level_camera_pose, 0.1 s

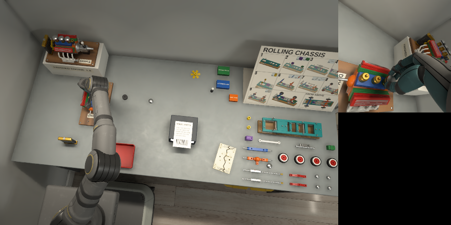R -345 1031 436, 1 100 2, -81 0 59, 15, tips 13 26 105, 18 52 105, 3 54 105. Base. Camera 1153, 0 95 31, 100 0 0
R414758359501600502419500559015t500500500i500500500m500500500 B500500500

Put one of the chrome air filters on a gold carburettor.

R414758359501600502419500559000t501513497i499493498m500496499
